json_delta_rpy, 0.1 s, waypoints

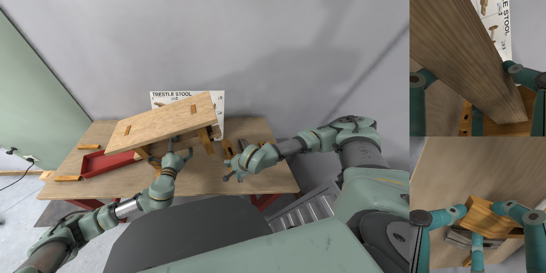R 389 -232 75, 37 -3 -93, 93 -8 37, 42, tips 0 -26 145, 27 15 146, -27 15 146. L 511 9 172, 93 -33 -15, 23 22 95, 69, tips 0 45 146, 36 -21 146, -36 -21 146. Base. Camera 105 -18 668, 65 -14 -75, -22 -98 0

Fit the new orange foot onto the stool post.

{"right": {"position": {"x": -0.3, "y": 10.0, "z": -5.4}, "rotation": {"roll": 0.0, "pitch": -0.3, "yaw": 0.0}, "grip": 0.19, "thumb": {"thumb_x": 0.0, "thumb_y": 2.9, "thumb_z": -1.4}, "index": {"index_x": -26.0, "index_y": -4.0, "index_z": -11.0}, "middle": {"middle_x": 26.0, "middle_y": -4.0, "middle_z": -11.0}}, "left": {"position": {"x": -1.1, "y": -0.6, "z": 3.5}, "rotation": {"roll": 0.5, "pitch": 0.0, "yaw": 0.2}, "grip": 0.39, "thumb": {"thumb_x": 0.0, "thumb_y": -35.0, "thumb_z": -11.0}, "index": {"index_x": -20.1, "index_y": 37.7, "index_z": -16.0}, "middle": {"middle_x": 8.7, "middle_y": 36.6, "middle_z": -11.8}}, "base": {"forward": -0.4, "left": -0.6, "turn_left": -0.1}}
